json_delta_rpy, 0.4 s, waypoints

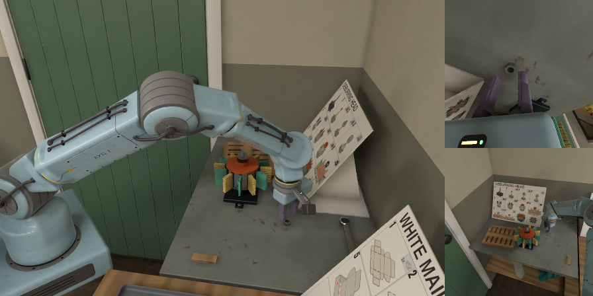R 588 -292 40, 0 0 -100, -100 0 0, 33. Camera 63 -749 606, 52 71 -47, 81 -59 -1

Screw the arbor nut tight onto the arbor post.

{"arm": {"position": {"x": 1.2, "y": 0.4, "z": -12.6}, "rotation": {"roll": -0.1, "pitch": -0.1, "yaw": -0.1}}}
